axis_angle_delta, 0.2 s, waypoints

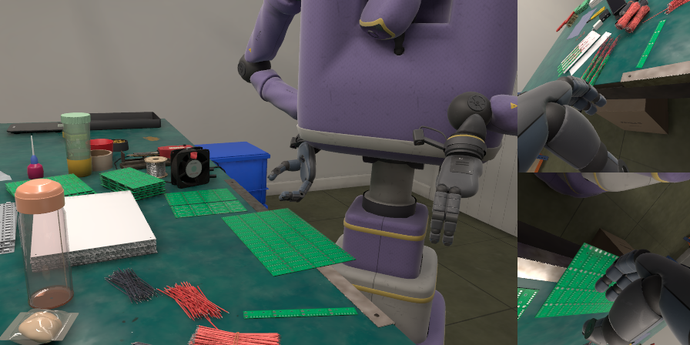R 176 -227 821, 76 -56 -33, 19 67 -71, 36, tips 17 15 106, 26 66 107, 7 66 107. L 334 121 853, 0 0 -100, -100 0 0, 83, tips 17 11 104, 26 -92 107, 7 -92 107. Camera 1093 103 1135, -89 -37 -28, -39 92 3

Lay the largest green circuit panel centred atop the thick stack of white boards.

right position: -3.9 2.9 -0.9; rotation: -0.79 -0.22 0.57 26.1; gripper: 3.5; thumb: 0.0 0.0 0.0; index: 0.0 -0.1 0.0; middle: 0.0 0.1 0.0
left position: 0.0 0.0 0.0; rotation: -0.23 -0.97 -0.03 0.1
